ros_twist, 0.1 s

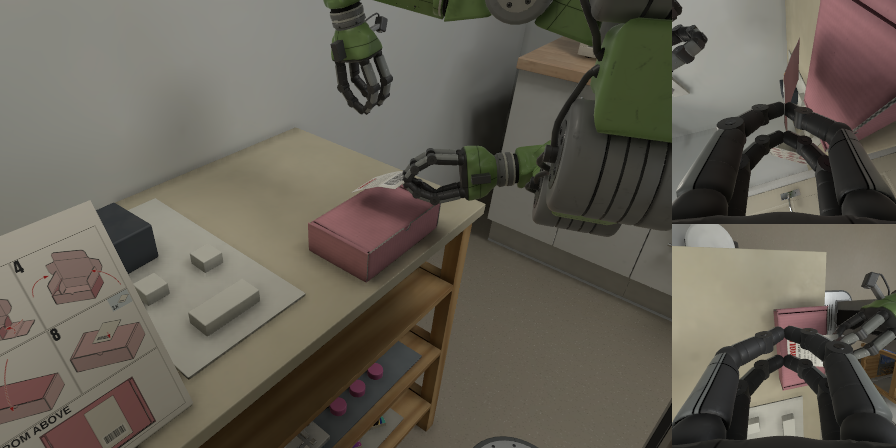R 579 -85 235, -22 -17 -96, -98 3 22, 0, tips 18 -6 146, 18 7 146, -18 5 146, -18 -8 146. L 438 -35 143, 79 59 -17, -26 7 -96, 0, tips 18 5 146, 18 -6 146, -18 -6 146, -18 5 146. Base. Camera -2 667 603, 54 -62 -57, -75 -67 1

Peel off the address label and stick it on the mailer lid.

right_twist: {linear: {x: -0.001, y: 0.008, z: 0.021}, angular: {x: 0.00, y: 0.00, z: 0.00}}
right_gripper: {position: 0.000}
right_thumb: {thumb_x: 0.000, thumb_y: 0.000, thumb_z: 0.000}
right_index: {index_x: 0.000, index_y: 0.000, index_z: 0.000}
right_middle: {middle_x: 0.000, middle_y: 0.000, middle_z: 0.000}
right_ring: {ring_x: 0.000, ring_y: 0.000, ring_z: 0.000}
left_twist: {linear: {x: 0.001, y: -0.003, z: 0.012}, angular: {x: 0.00, y: 0.00, z: 0.00}}
left_gripper: {position: 0.000}
left_thumb: {thumb_x: 0.000, thumb_y: 0.000, thumb_z: 0.000}
left_index: {index_x: 0.000, index_y: 0.000, index_z: 0.000}
left_middle: {middle_x: 0.000, middle_y: 0.000, middle_z: 0.000}
left_ring: {ring_x: 0.000, ring_y: 0.000, ring_z: 0.000}
cmd_vel: {linear: {x: 0.000, y: 0.000}, angular: {z: 0.00}}
